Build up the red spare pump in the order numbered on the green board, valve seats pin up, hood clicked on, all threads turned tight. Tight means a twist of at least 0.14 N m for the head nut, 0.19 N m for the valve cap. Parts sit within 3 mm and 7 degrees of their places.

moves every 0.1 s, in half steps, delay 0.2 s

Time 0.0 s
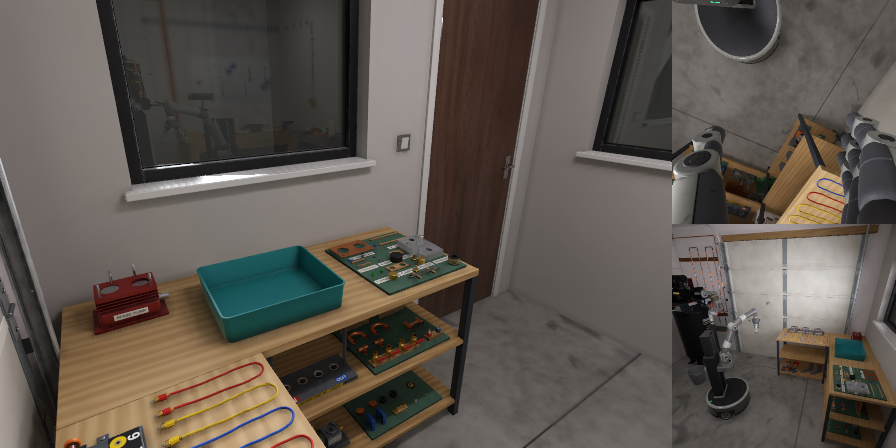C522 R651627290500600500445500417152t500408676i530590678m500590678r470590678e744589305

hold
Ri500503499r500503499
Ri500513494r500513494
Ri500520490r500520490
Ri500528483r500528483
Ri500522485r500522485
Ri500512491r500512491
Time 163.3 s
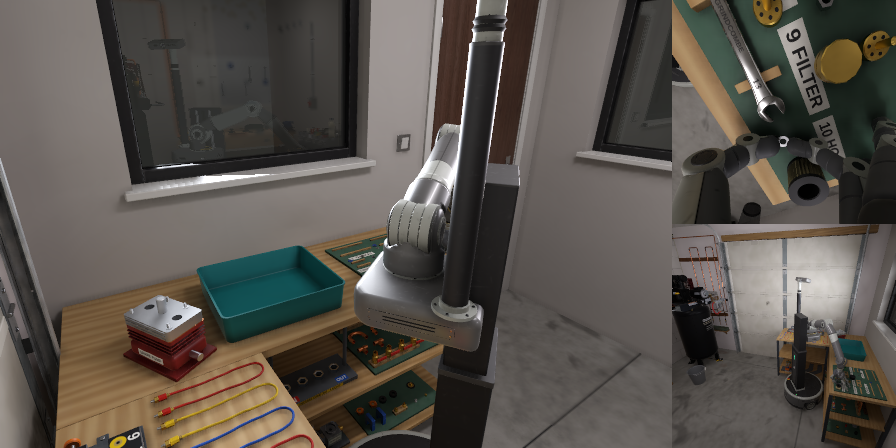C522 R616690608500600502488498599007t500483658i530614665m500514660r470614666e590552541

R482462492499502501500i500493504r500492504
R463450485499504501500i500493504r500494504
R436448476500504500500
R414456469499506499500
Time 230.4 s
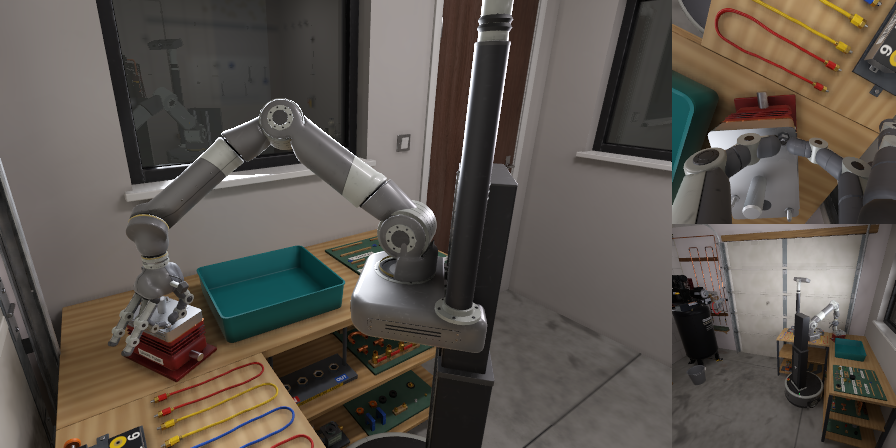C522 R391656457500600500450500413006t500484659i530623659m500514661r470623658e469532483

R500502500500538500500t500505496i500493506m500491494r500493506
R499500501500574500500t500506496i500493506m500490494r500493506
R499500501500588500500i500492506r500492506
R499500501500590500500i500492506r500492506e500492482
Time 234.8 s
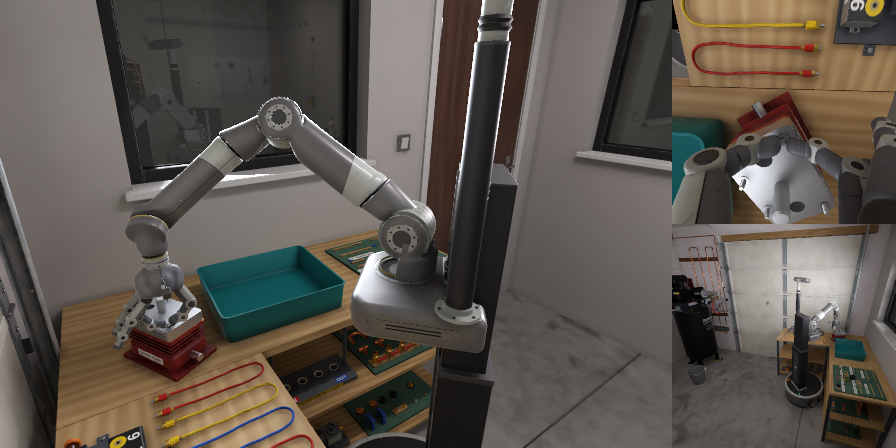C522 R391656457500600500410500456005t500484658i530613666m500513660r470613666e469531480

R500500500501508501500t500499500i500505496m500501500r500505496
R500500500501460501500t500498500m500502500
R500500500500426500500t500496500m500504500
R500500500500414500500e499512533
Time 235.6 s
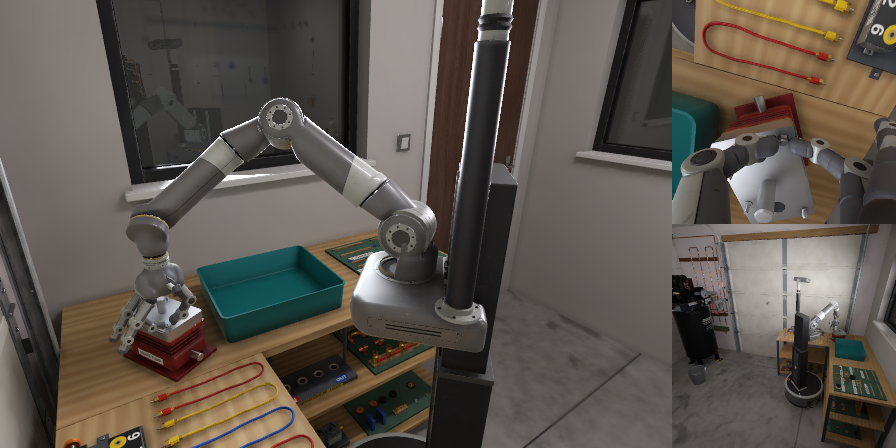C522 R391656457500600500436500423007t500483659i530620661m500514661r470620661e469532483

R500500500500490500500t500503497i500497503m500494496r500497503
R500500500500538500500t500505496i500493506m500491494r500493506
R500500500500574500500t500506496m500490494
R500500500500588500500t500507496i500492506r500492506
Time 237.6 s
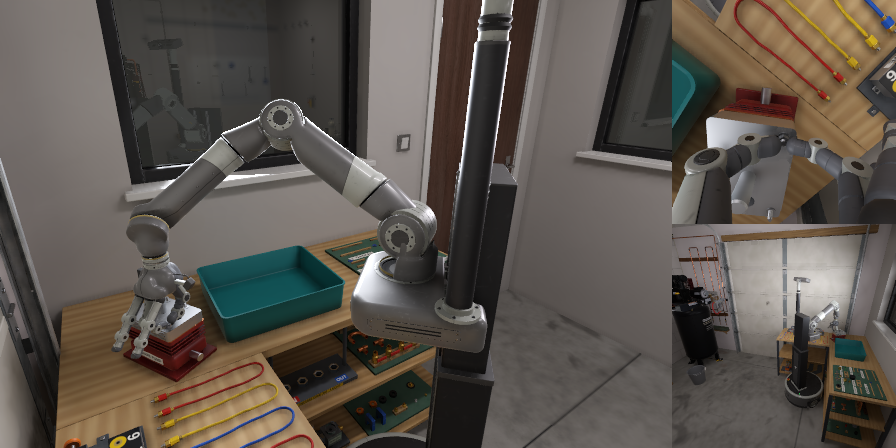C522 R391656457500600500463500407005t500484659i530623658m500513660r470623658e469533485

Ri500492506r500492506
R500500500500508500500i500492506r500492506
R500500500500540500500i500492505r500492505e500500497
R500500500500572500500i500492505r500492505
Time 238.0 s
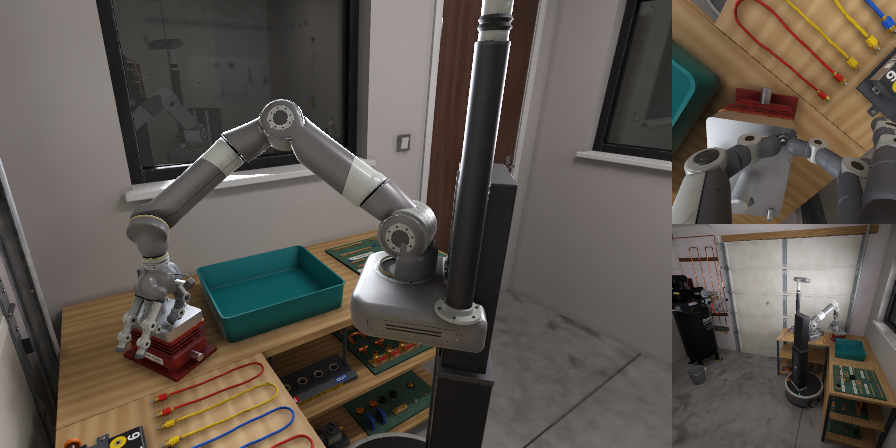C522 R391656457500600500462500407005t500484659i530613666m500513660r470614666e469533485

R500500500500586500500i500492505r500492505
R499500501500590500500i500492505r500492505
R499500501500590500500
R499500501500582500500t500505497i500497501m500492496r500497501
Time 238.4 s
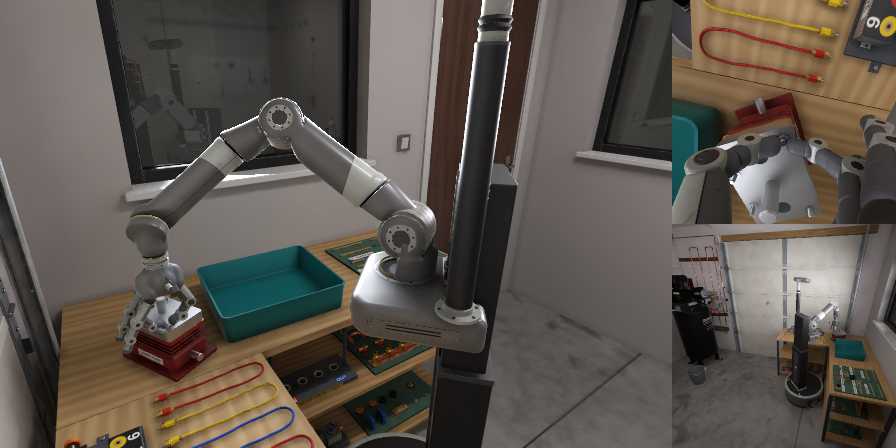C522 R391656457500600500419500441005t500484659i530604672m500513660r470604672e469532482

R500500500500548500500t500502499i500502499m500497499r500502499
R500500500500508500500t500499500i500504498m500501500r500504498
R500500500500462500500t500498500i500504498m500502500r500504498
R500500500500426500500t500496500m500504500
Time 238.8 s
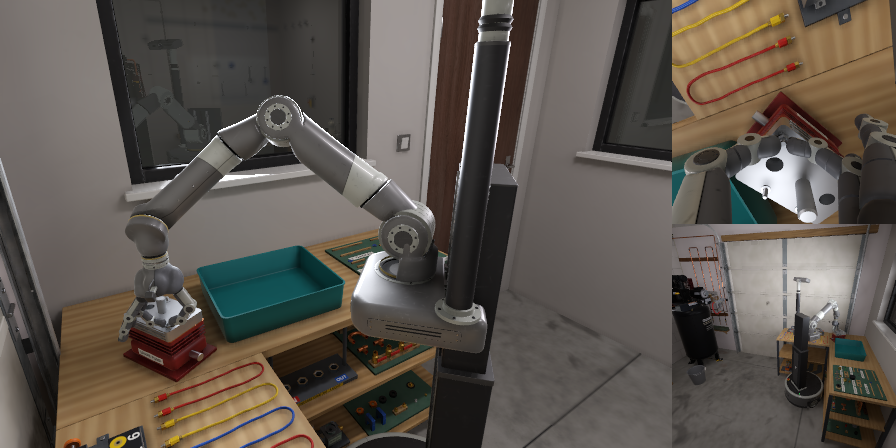C522 R391656457500600500401500484005t500484659i530601674m500513660r470601674e469530477

R500500500500414500500t500496500m500504500
R500500500500412500500t500506499i500521484m500495500r500521484e500510530
R501500499500412500500t500507499m500495500
R500500500500418500500i500517487m500494499r500517487
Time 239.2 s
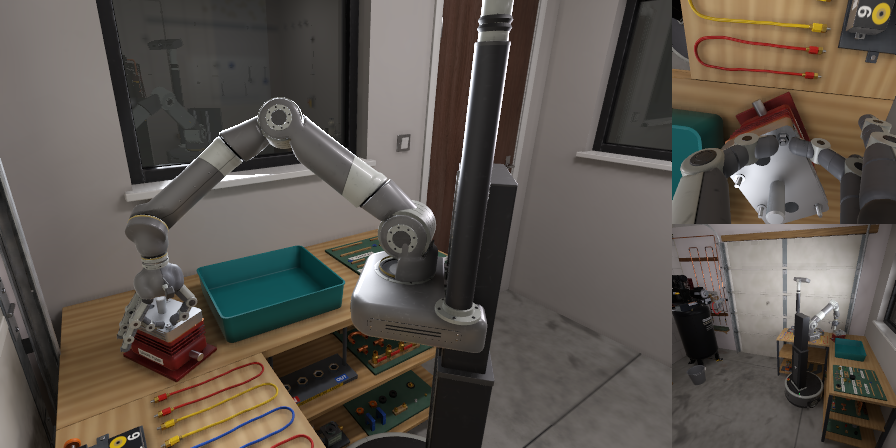C522 R391656457500600500424500435012t500481659i530604672m500516660r470604672e469531480

R500500500500450500500t500501498m500497498
R500502500500490500500t500503497i500499501m500494496r500499501
R500500500500538500500t500505496i500493506m500491494r500493506
R500500500500574500500t500506496m500490494r500493506
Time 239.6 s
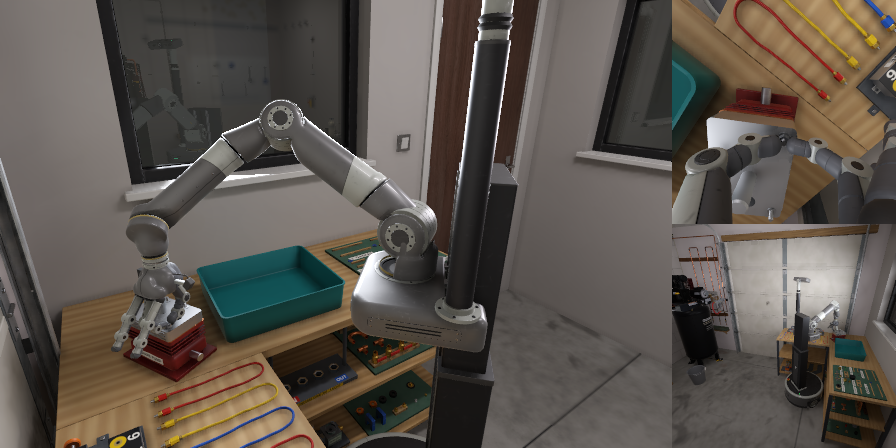C522 R391656457500600500462500407005t500484659i530625657m500513661r470625657e468533485

R500500500500588500500i500492506r500492506
R500500500500590500500i500492506r500492506
R500500500500590500500i500492506r500492506e501492480
R500500500500584500500t500505497i500495503m500492496r500495503
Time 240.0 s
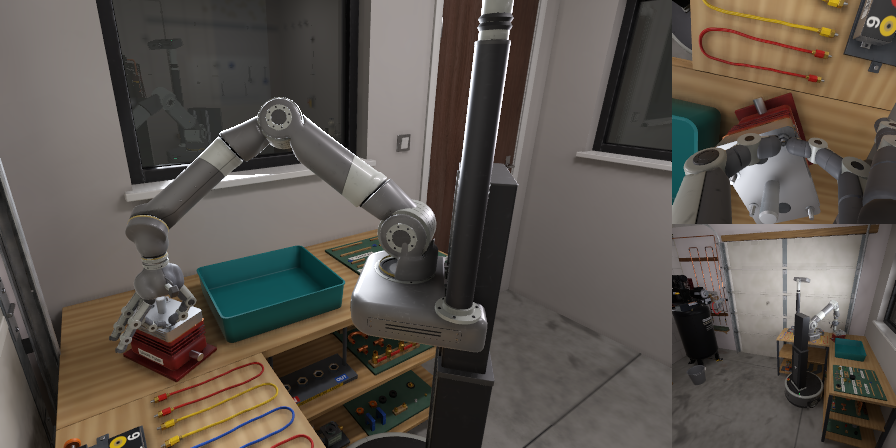C522 R391656457500600500419500441005t500484658i530616664m500513660r470616664e468532481

R500500500500550500500t500502499i500501499m500497499r500501499
R500500500501506501500t500499500i500505496m500501500r500505496
R500500500501460501500t500498500m500502500
R500500500500426500500t500496500m500504500
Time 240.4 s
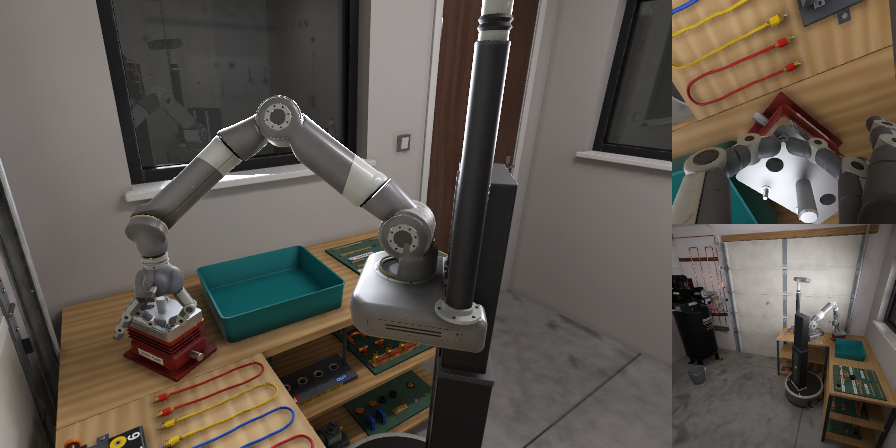C522 R391656457500600500401500485005t500484658i530611667m500513660r470611667e468530477

R500500500499412499500i500502499m500504500r500502499
R500500500500412500500t500505500i500510492m500495500r500510492
R501500501500412500500i500509493m500495500r500509493
R501498499500418500500m500495500
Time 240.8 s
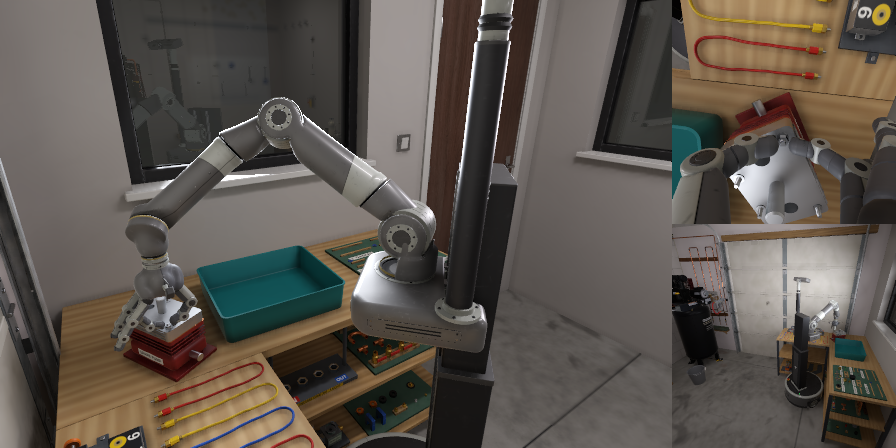C522 R391656457500600500424500435012t500481658i530616664m500516660r470616664e468531481

R500500500500452500500t500501498m500498498e500510518
R500502500500492500500t500503497i500497503m500494496r500497502
R500502500500538500500t500505496i500493506m500491495r500493506
R500500500500574500500t500506496i500493506m500490494r500493506
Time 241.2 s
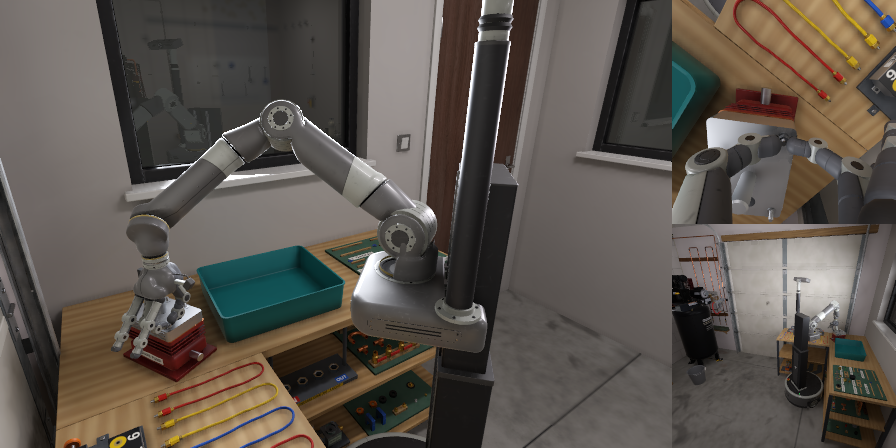C522 R391656457500600500462500407005t500484659i530625657m500513661r470625657e469533485

R500500500500588500500i500492506r500492506
R500500500500590500500i500492506m500489494r500492506
R499500501500588500500i500492506r500492506
R499500501500582500500t500505497i500495503m500492496r500495503
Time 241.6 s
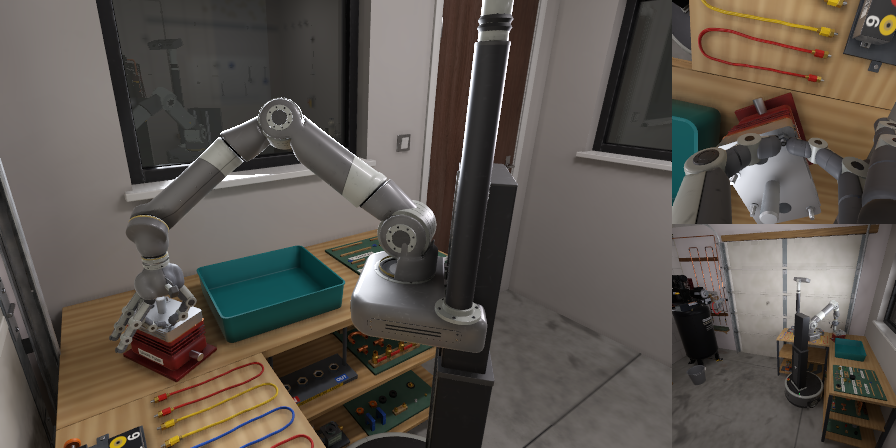C522 R391657457500600500419500441005t500484658i530616664m500513660r470615664e469532482

R500500500500550500500t500502499i500501499m500497499r500501499
R500500500500508500500t500499500i500505496m500501500r500505496
R500500500500460500500t500498500m500503500
R500500500500426500500t500496500m500504500r500503498
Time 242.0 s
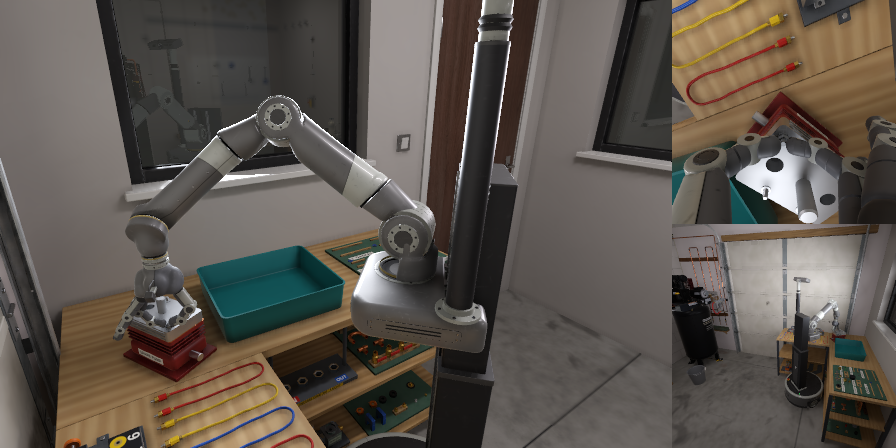C522 R391656457500600500401500485005t500484658i530611667m500513660r470611667e469530477

R500500500500414500500e501510531
R500500500500412500500t500506500i500510492m500495500r500510492
R501500501500412500500t500506500m500495500
R501500499500418500500t500506500m500495500
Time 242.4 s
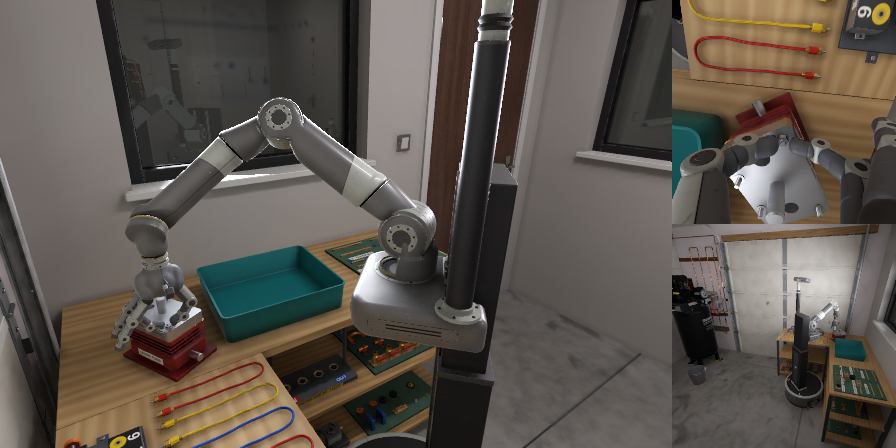C522 R391656457500600500424500435012t500481658i530615664m500516660r470616664e468532481

R501500499500450500500t500501498m500498498
R500500500500490500500t500503497i500497502m500494496r500498502
R499500499500538500500t500505495i500493506m500491494r500493506
R500500500500574500500t500506496i500493506m500490494
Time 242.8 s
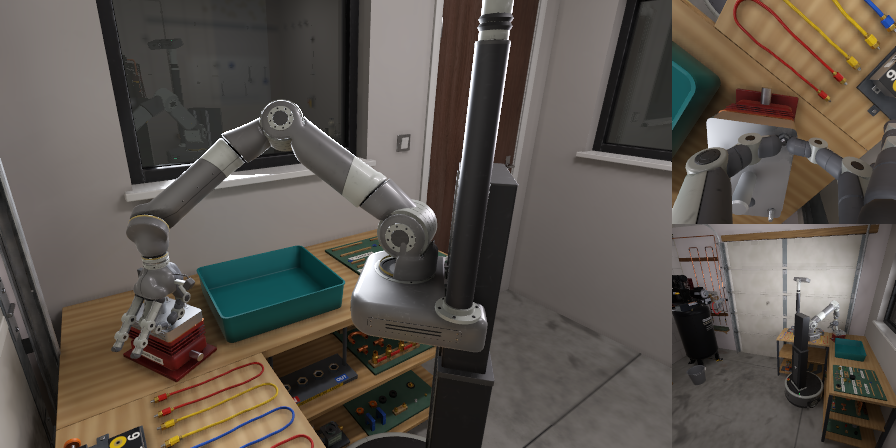C522 R391656457500600500462500407005t500485659i530624657m500513661r470624657e469533485

R499500501500588500500i500492506r500492506
R499500501500590500500i500492506r500492506
R499500501500590500500i500492506m500490495r500492506e501492480
R499500501500582500500i500492505r500492505
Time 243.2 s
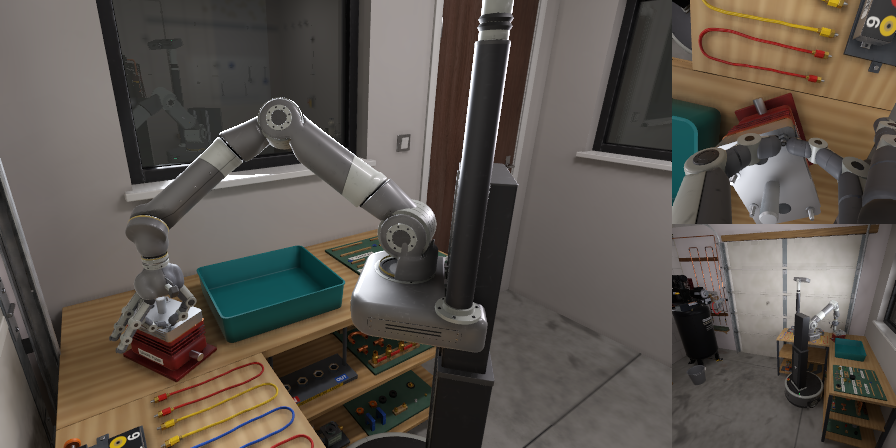C522 R391657457500600500419500441005t500484658i530615664m500513660r470616664e468532482

R499498501501550501500i500492505r500492505
R500500500501516501500i500492505r500492505
Ri500492505r500492505
hold
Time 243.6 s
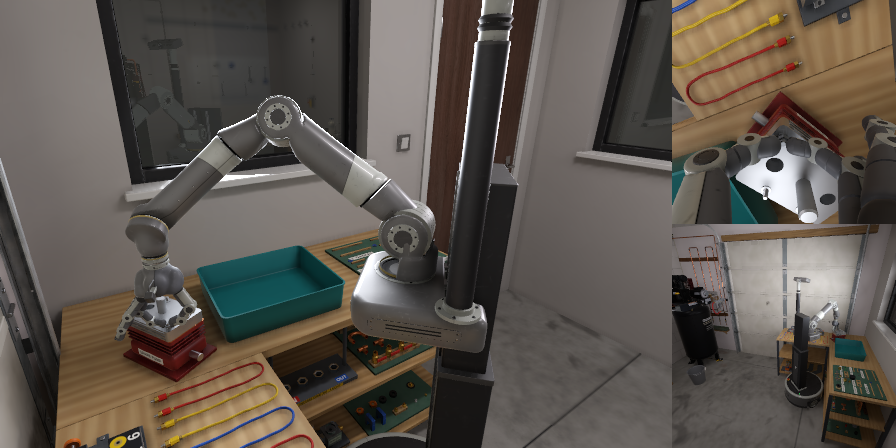C522 R391657457500600500401500486005t500484659i530606671m500513660r470606671e469530477

Rt500505497i500497501m500493496r500497501
R500500500500498500500t500502499i500502499m500497499r500502499
R500500500500490500500t500499500i500504498m500501500r500504498
R500500500500460500500t500498500i500504498m500502500r500504498
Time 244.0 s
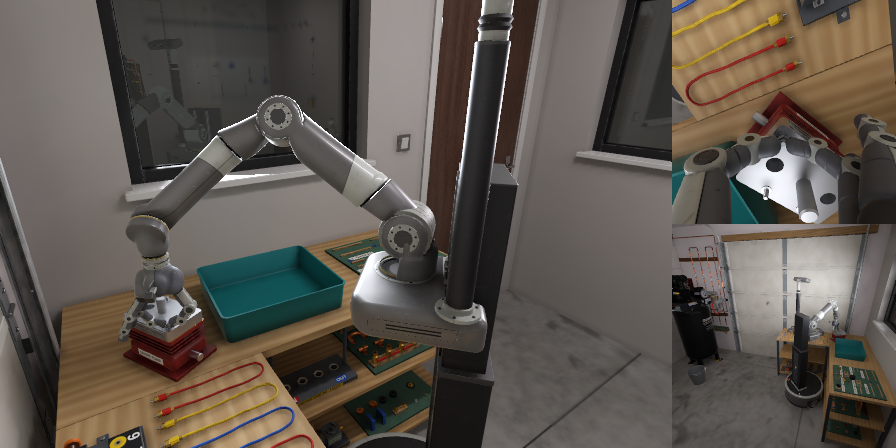C522 R391657457500600500401500485005t500484659i530599675m500513660r470599675e469530477

R500500500500428500500t500496500m500504500
R500500500500414500500m500504500
R501500499499412499500t500506499i500521484m500495499r500521484
R501500499500412500500t500507499i500521484m500495499e500514530
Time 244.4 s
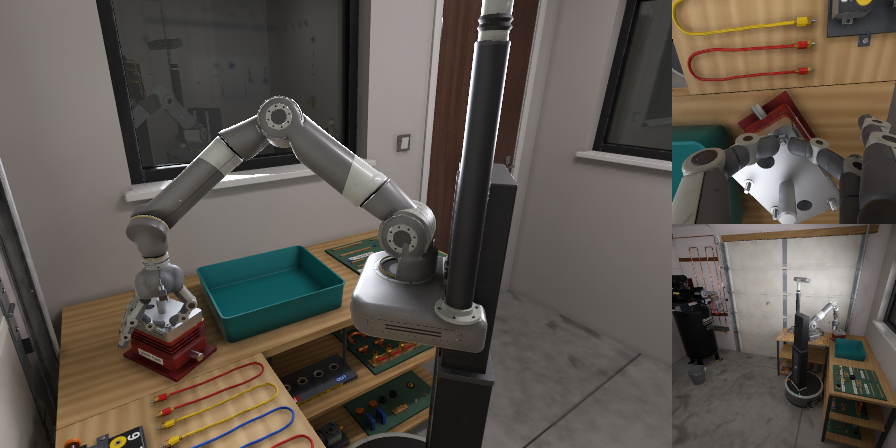C522 R390656457500600500419500442011t500481659i530603673m500516660r470604672e469531481

R500500500500418500500m500495500r500517487
R500500500500450500500t500501498m500498499
R499500499500490500500t500503497i500499501m500494496r500499501
R499500499500538500500t500505496i500495504m500491494r500493506
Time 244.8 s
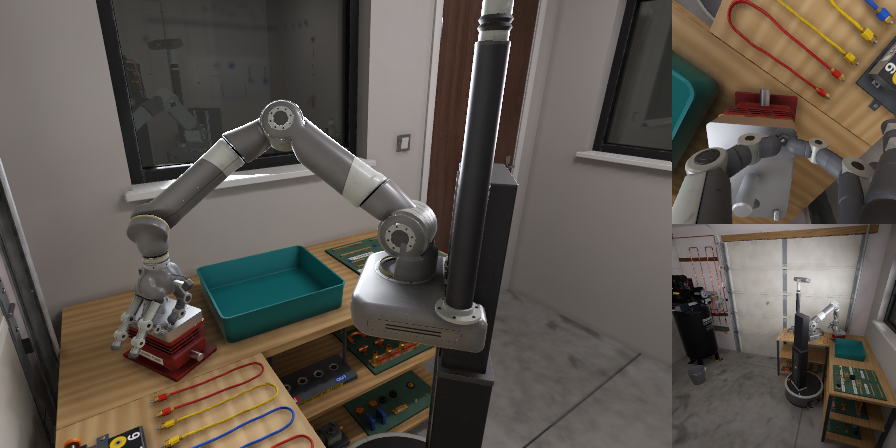C522 R391656457500600500462500407005t500485659i530624657m500513661r470625657e469534486

R500500500500574500500t500506496i500492506m500490494r500493506
R499500501500588500500i500492506m500490495r500492506
R499500501500590500500i500492506r500492506
R499500501500590500500i500492505r500492506
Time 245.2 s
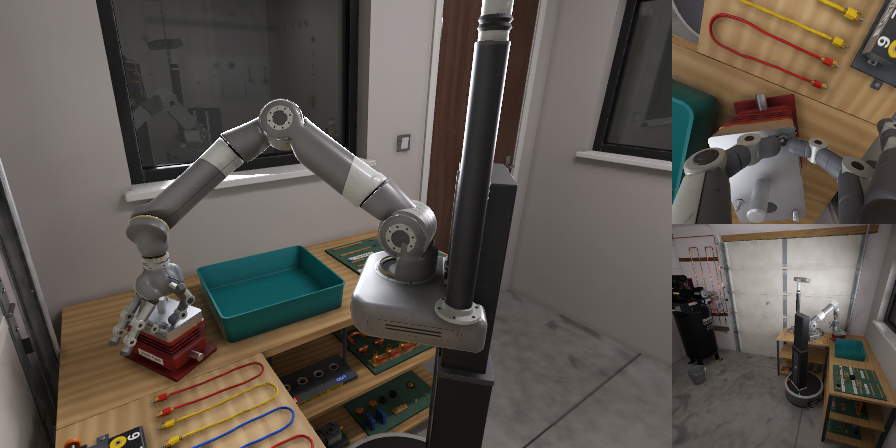C522 R391657457500600500431500428005t500484658i530618662m500513660r470619662e469533484

R500500500500582500500t500505497i500495503m500493496r500495503
R500500500500548500500t500502499i500502499m500497499r500501499
R500500500500508500500t500499500i500506496m500501500r500505496
R500500500500462500500t500498500i500505497m500502500e500506516
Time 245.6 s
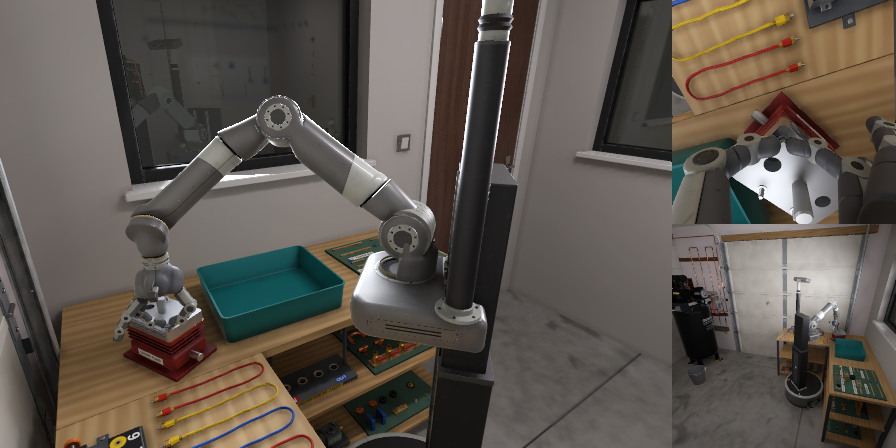C522 R391657457500600500402500483005t500484658i530610667m500513660r470610668e469530478

R500500500500426500500t500496500m500504500
R501500501500412500500
R501500499500410500500t500506500i500509493m500495500r500510492
R501500499500412500500t500507500m500495500
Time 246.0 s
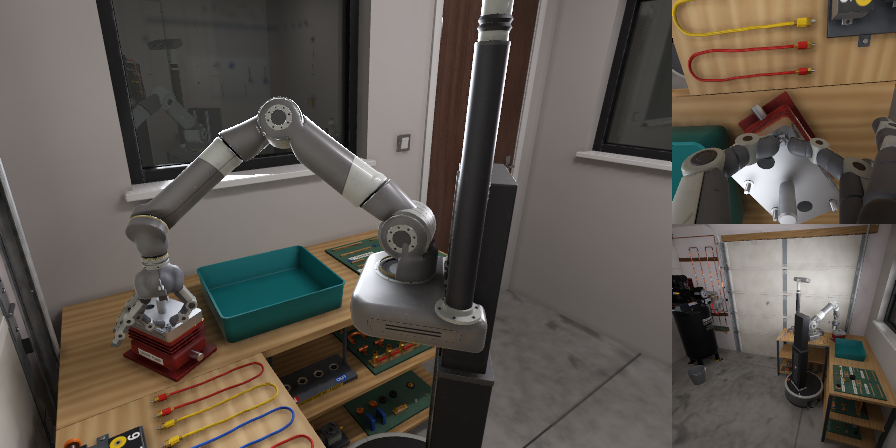C522 R390657457500600500414500449010t500482658i530616664m500515660r470615664e468531480

R500500500500420500500m500495500
R500500500500450500500t500502498m500497498r500502498
R500500500500490500500t500503497i500497503m500494496r500497503
R499502499500538500500t500505496i500493506m500490494r500493506e500498497
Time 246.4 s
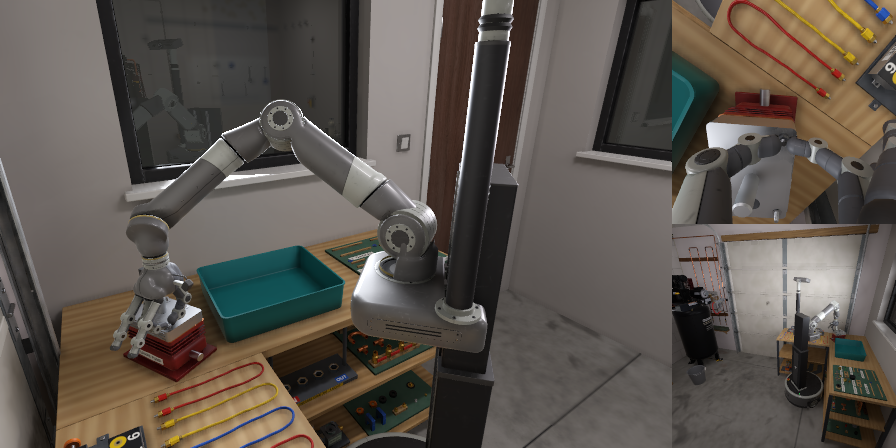C522 R391656457500600500460500408005t500485660i530624657m500513661r470624657e469533485

R500500500500574500500t500506496m500490494r500493506
R499500501500588500500i500492506r500492506
R499500501500590500500i500492506r500492506
R499500501500590500500i500492506r500492506
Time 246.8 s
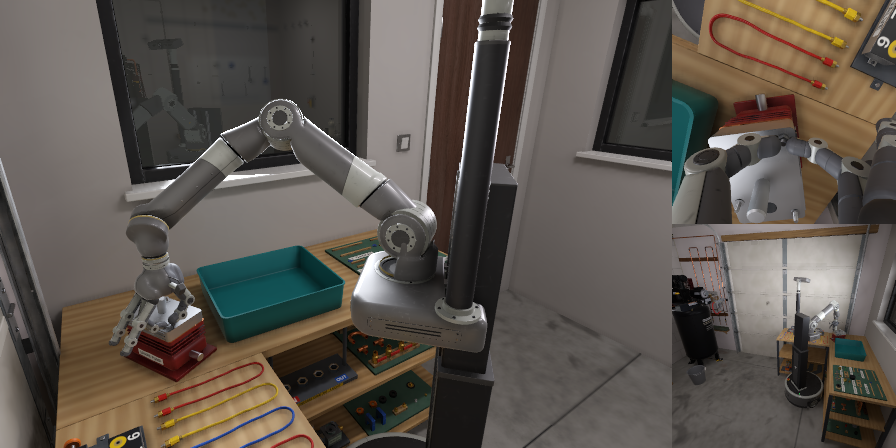C522 R391657457500600500431500428005t500484659i530618663m500513660r470618662e468533484

R499500501500582500500t500505497i500495503m500492496r500495503
R500500500501548501500t500502499i500502499m500497499r500502499
R500500500501508501500t500499500i500505496m500501500r500505496
R500500500500462500500t500498500m500502500
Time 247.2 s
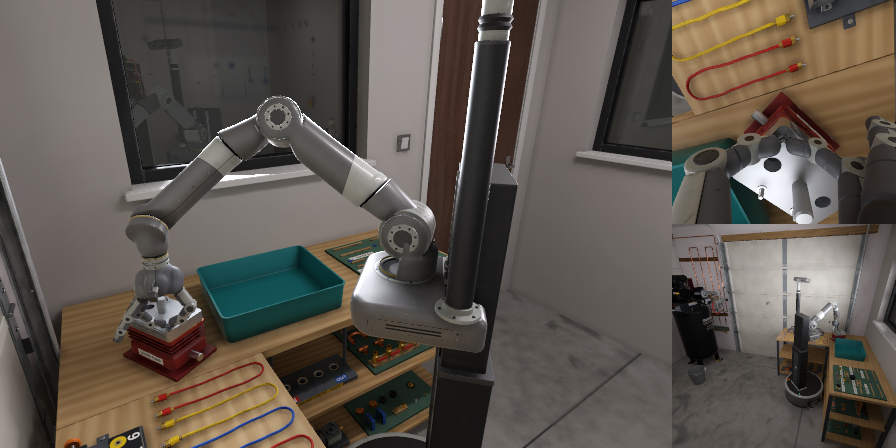C522 R391657457500600500402500483005t500484659i530610669m500513660r470610668e468530478

R500500500500426500500t500496500m500504500e500512527
R500500500500412500500m500504500
R503500500500412500500t500506499i500510492m500495499r500510492
R501500499500412500500t500507499m500494499
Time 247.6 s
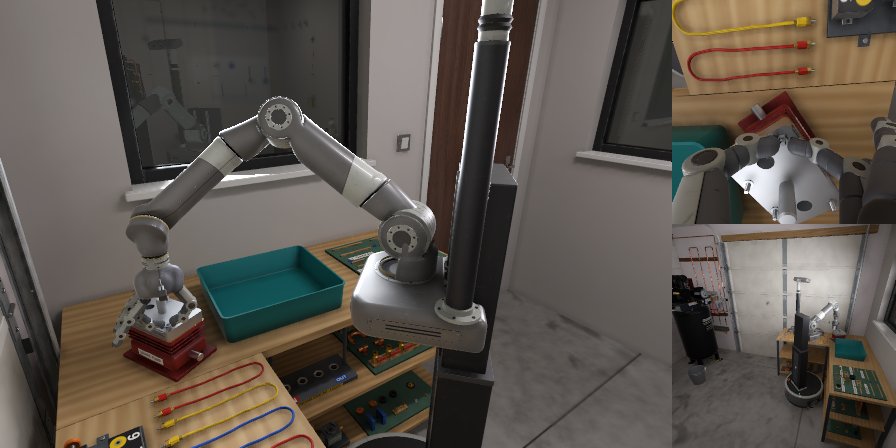C522 R390657457500600500414500449010t500482659i530615665m500515661r470615665e469531480

R500500500500418500500m500495500
R500500500500450500500t500501498m500498498
R500500500500492500500t500503497i500497502m500494496r500497503
R499500499500538500500t500505496i500493506m500491494r500493506
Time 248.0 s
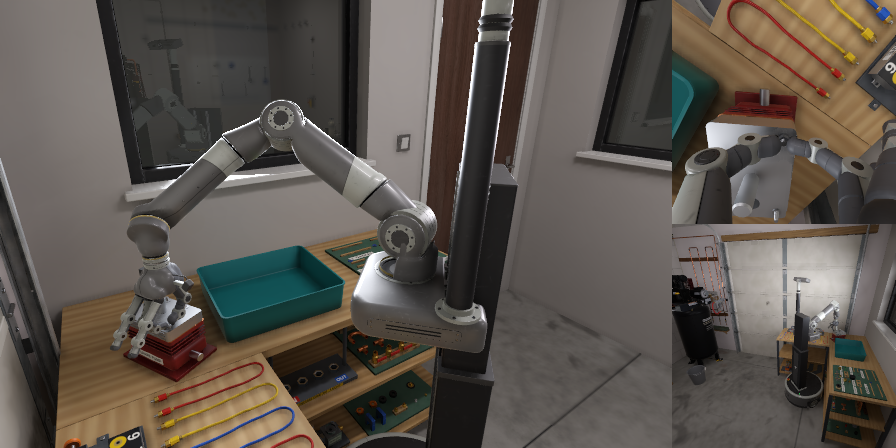C522 R391656457500600500461500408005t500485659i530624658m500514661r470624657e469533485

R500500500500574500500i500492506m500490494
R500500500500588500500t500506496i500492506r500492506e498492483
R500500500500590500500i500492506r500492506
R500500500500590500500i500492505r500492506
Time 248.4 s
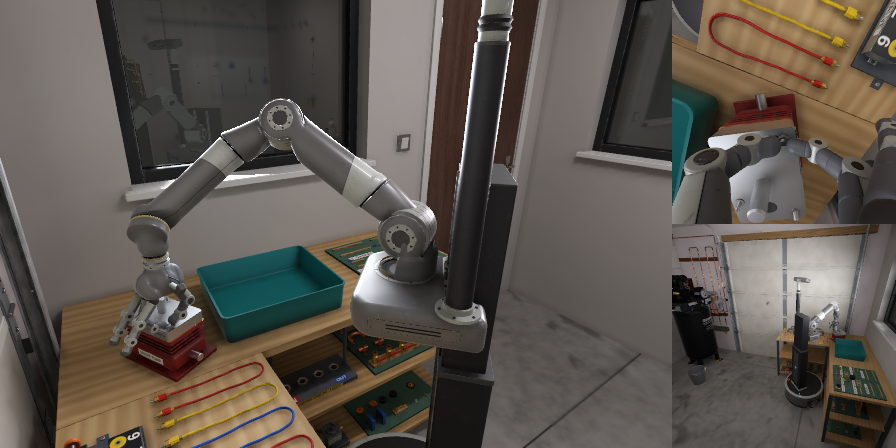C522 R391657457500600500431500428005t500484658i530617663m500513660r470618662e469532483

R500500500500582500500t500505497i500495503m500492496r500495503
R500500500500548500500t500502499i500501499m500497499r500502499
R500500500500508500500t500499500i500506496m500501500r500505496
R500500500500462500500t500498500m500502500
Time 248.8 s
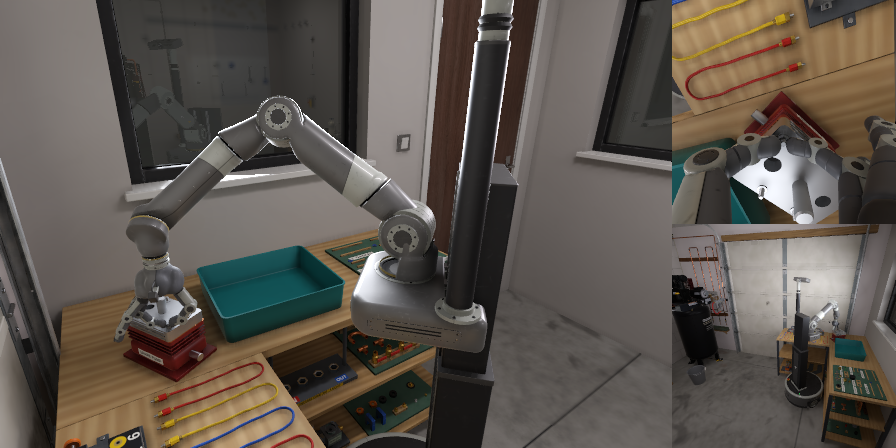C522 R391657457500600500402500483005t500484658i530609668m500513660r470610668e469530479

R500500500500426500500t500496500m500504500
R500500500500412500500
R500500500500412500500t500505500i500511492m500495500r500510492
R500498500500412500500m500495500
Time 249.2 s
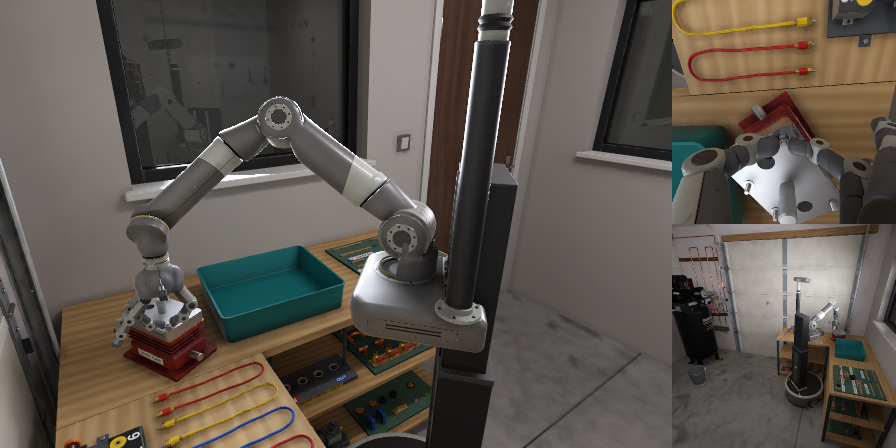C522 R391657457500600500414500449010t500482658i530614665m500515660r470615665e469531480

R500498500500418500500m500495500e501512526
R500500500500450500500t500501498i500501499m500498498
Rt500503497i500498502m500494496r500498502
Rt500505496i500494505m500491494r500493506
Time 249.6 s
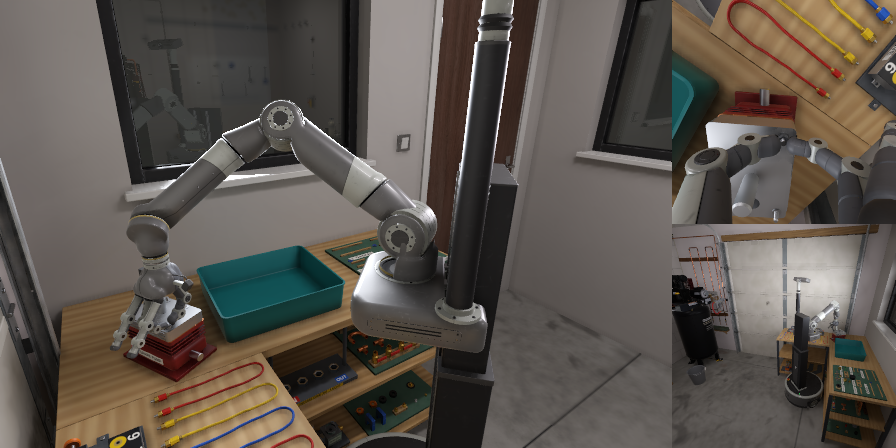C522 R391656457500600500461500408005t500485659i530625657m500513661r470624657e469533485

R500500500500500500500t500506496i500493506m500490494
Ri500492506r500492506
Ri500492506r500492506
R500500500500508500500i500492506r500492506
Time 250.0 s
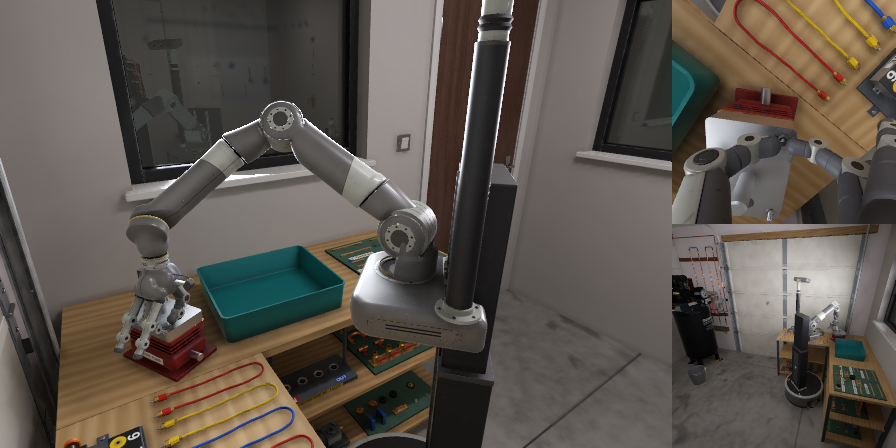C522 R391657457500600500463500407005t500484658i530619662m500513660r470618662e468534486

R500500500500540500500i500492505r500492505
R500500500500572500500i500492505r500492505
R500500500500588500500i500492505r500492505
R500500500500590500500i500492505r500492505
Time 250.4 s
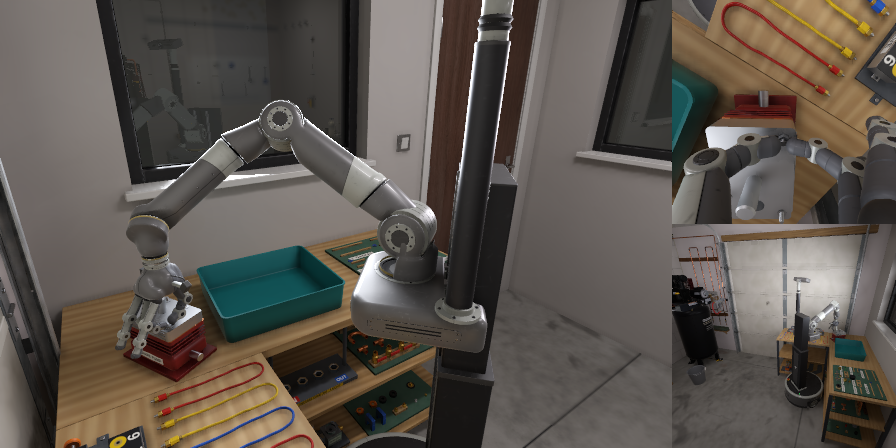C522 R391657457500600500444500417005t500484658i530609669m500513660r470608669e468533485

R500500500500588500500
R500500500500582500500t500505497i500497501m500492496r500497501e500492482
R500500500500548500500t500502499i500502499m500497499r500502499
R500500500500508500500t500499500i500504498m500501500r500504498
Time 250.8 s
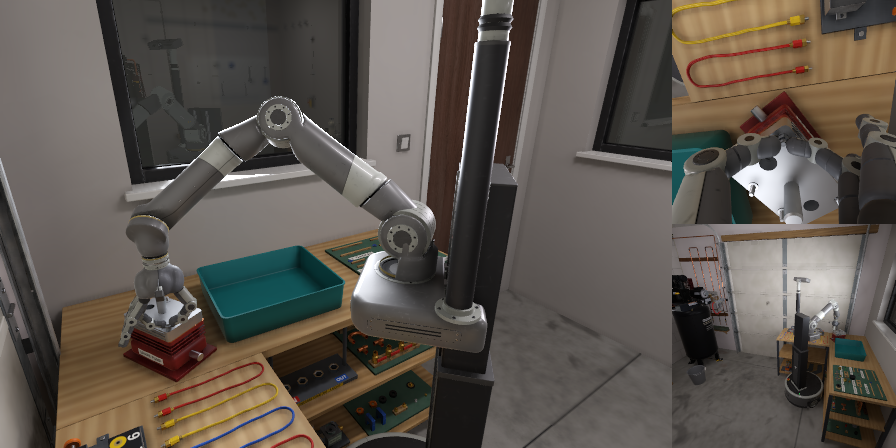C522 R391657457500600500404500471005t500484658i530600674m500513660r470600674e468531479

R500500500500462500500t500498500i500504498m500502500r500504498
R500500500500426500500t500496500m500504500
R500500500500412500500
R500500500500412500500t500505500i500521485m500495500r500521484
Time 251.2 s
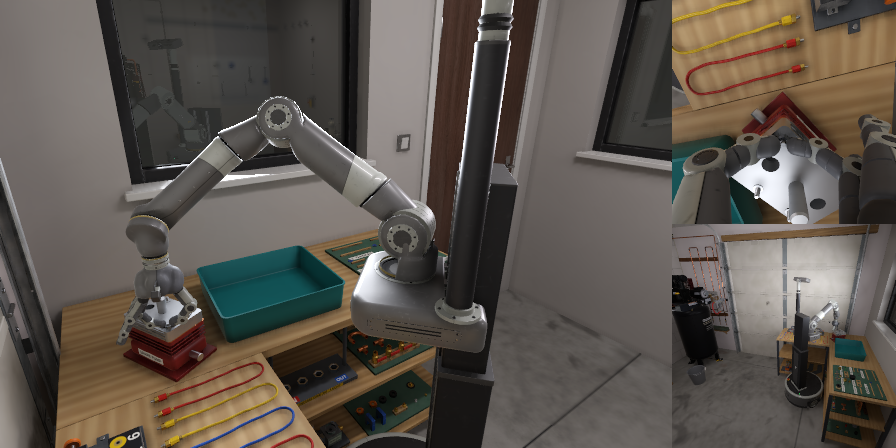C522 R391657457500600500406500465007t500483658i530604672m500514660r470603673e468531479

R500498500500412500500m500495500
R500500500500418500500m500495500r500517487
R500500500500450500500t500502498m500498498e502508517
R500500500500490500500t500503497i500499501m500494496r500499501
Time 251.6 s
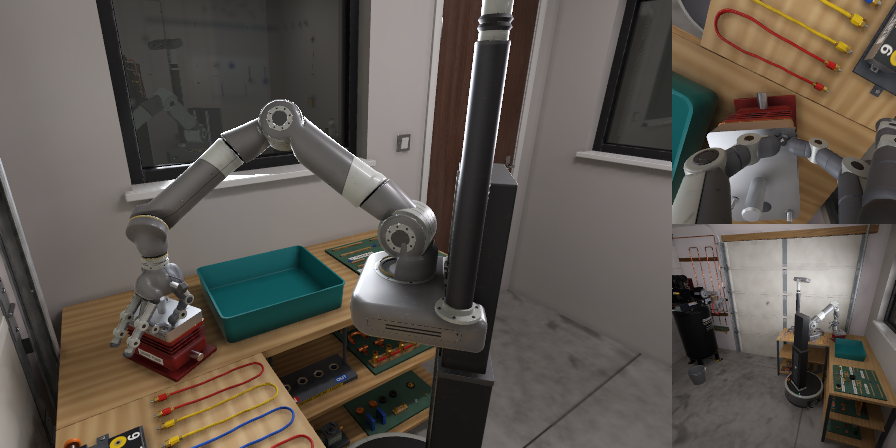C522 R391657457500600500450500413006t500484659i530621660m500513661r470621660e468533484

R500500500500538500500t500505496i500493506m500491494r500493506
R500500500500574500500t500506496m500490494
R500500500500588500500i500492506m500489494r500492506
R500500500500590500500i500492506r500492506
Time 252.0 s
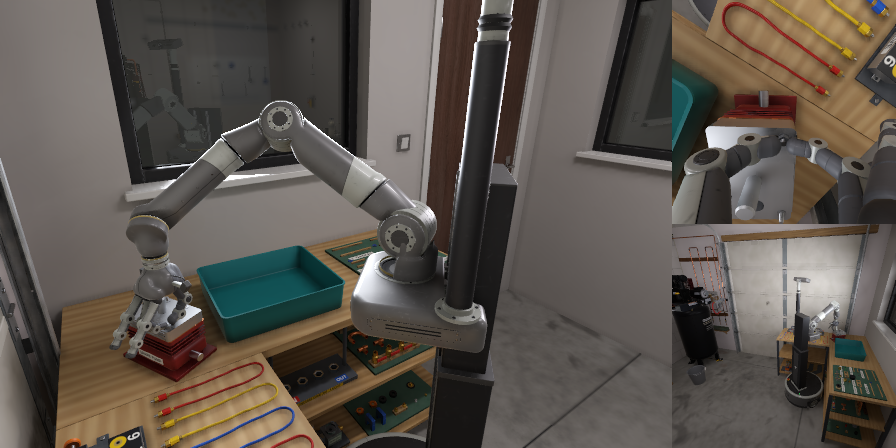C522 R391657457500600500445500417005t500484659i530620661m500513660r470620660e468534485

R500500500501590501500i500492506r500492506
R500500500500582500500t500505497i500495503m500492496r500495503e500492482
R500500500500548500500t500502499i500501499m500497499r500501499
R500500500500508500500t500499500i500505496m500501500r500505496
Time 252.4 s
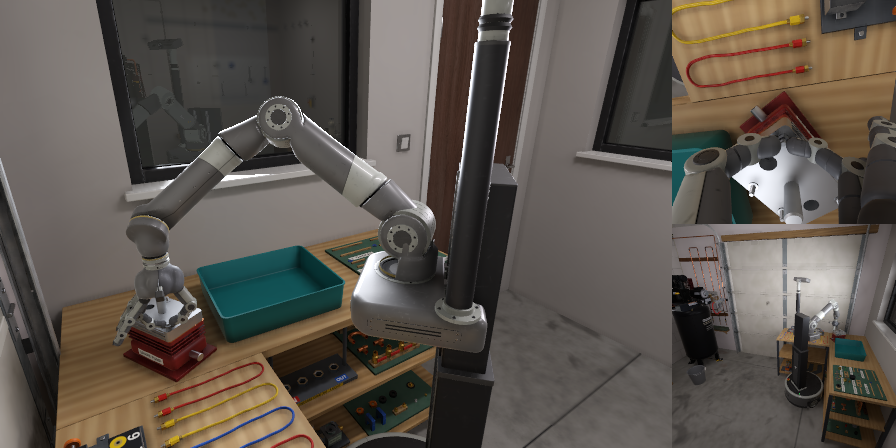C522 R391657457500600500404500471005t500484659i530611668m500513660r470611667e469531479

R500500500500462500500t500498500m500502500
R500500500500426500500t500496500m500504500
R500500500500412500500
R500500500500412500500t500506499i500510492m500495499r500510492
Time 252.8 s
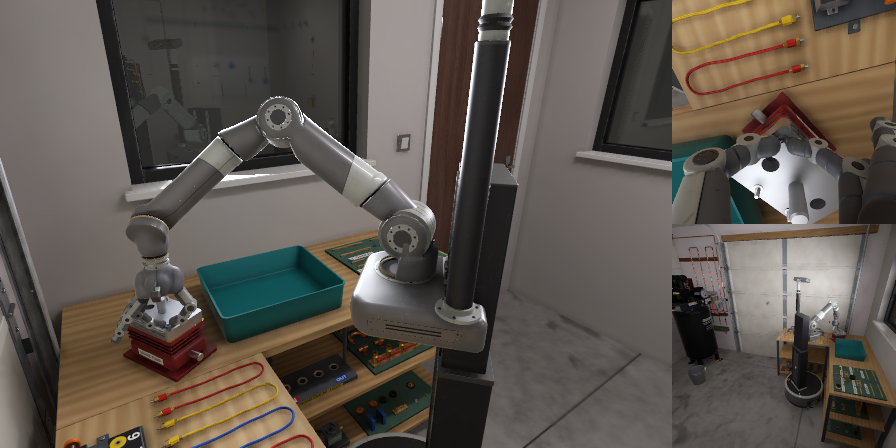C522 R391657457500600500406500465007t500483659i530614665m500514660r470615665e468531479

R500500500500412500500t500507499m500495499
R500500500500418500500m500495500e501512526
R501500499500450500500t500501499m500498499r500502498
R500500500500490500500t500503497i500497502m500494496r500497503
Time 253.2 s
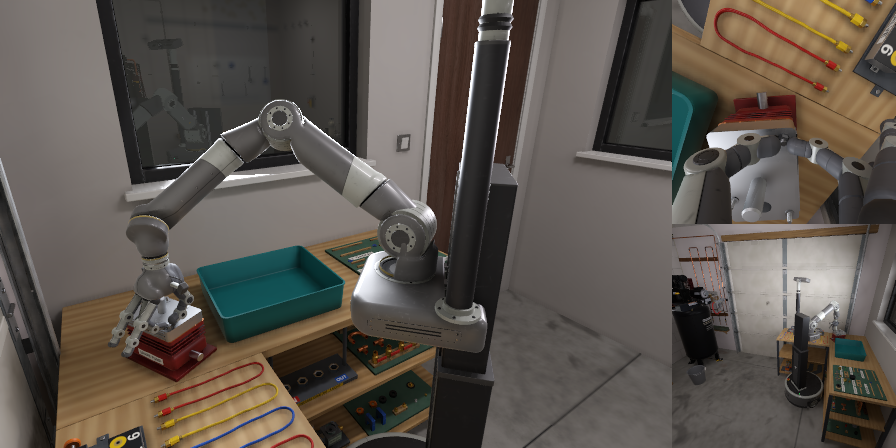C522 R391657457500600500450500413006t500484659i530623658m500514661r470623658e468533484

R499500499500538500500t500505496i500493506m500491494r500494505
R500500500500574500500i500492506m500490494r500492506
R500500500500588500500t500507496i500492506r500492506
R500500500500590500500i500492506r500492506
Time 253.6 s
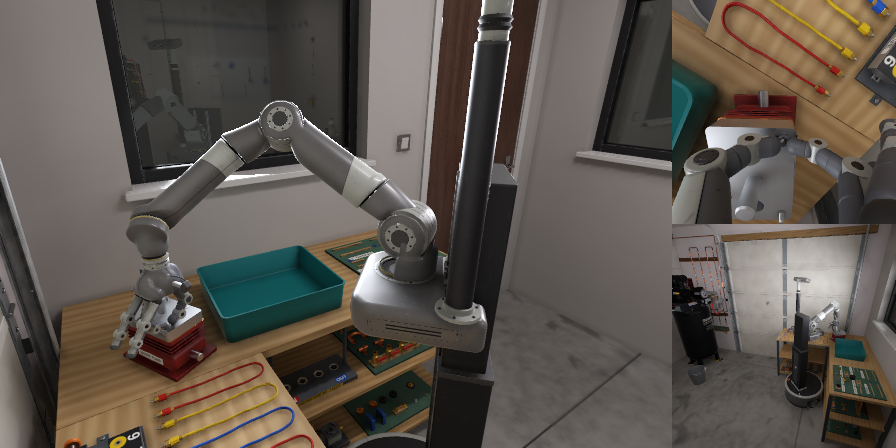C522 R391657457500600500445500417005t500484658i530620661m500513660r470620660e468534485

R499498501500590500500i500492505r500492505
R499498501500582500500t500505497i500495503m500492496r500495503e500492482
R500498500501550501500t500502499i500501499m500497499r500502499
R500498500501508501500t500499500i500506496m500501500r500506496
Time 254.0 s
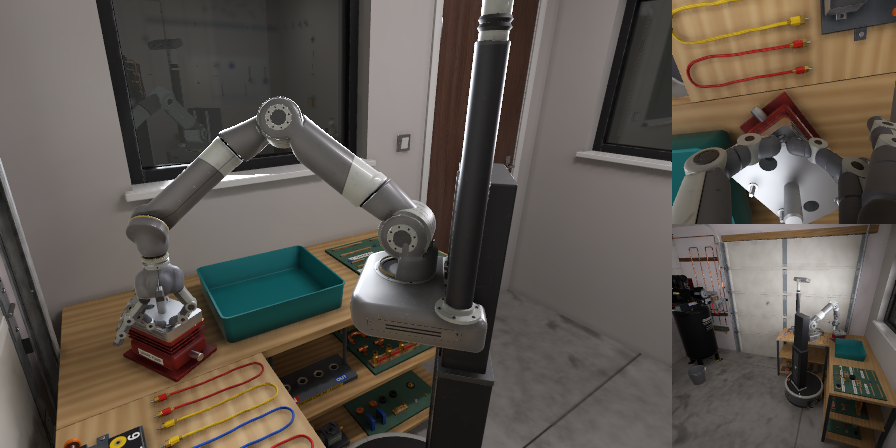C522 R391657457500600499404500471005t500484658i530610668m500513660r470610667e468531480

R500500500500460500500t500498500m500502500
R500500500500426500500t500496500m500504500
R500500500500414500500
R501500499500412500500t500506499i500510492m500495500r500510493
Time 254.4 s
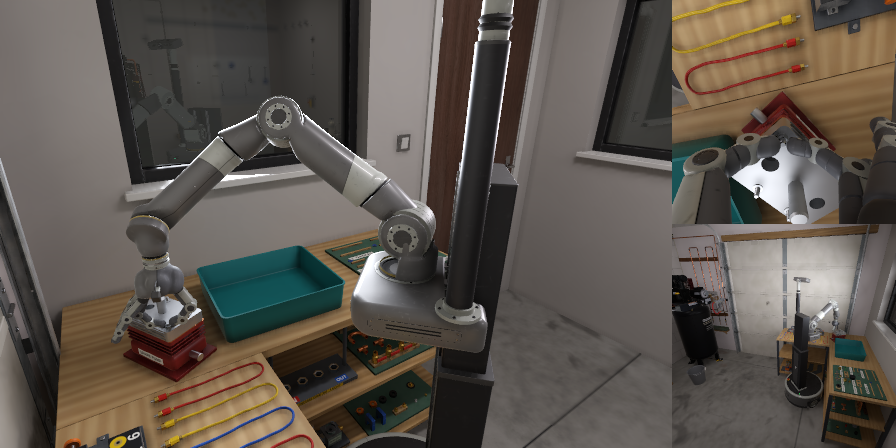C522 R390657457500600500410499457009t500483659i530614665m500515660r470615664e469531480

R501500499500412500500t500507499i500510492m500495500
R501500501501418499500m500495499e498514525
R500500500500450500500t500501498m500497498
R499502499500490500500t500503497i500498502m500494496r500499501
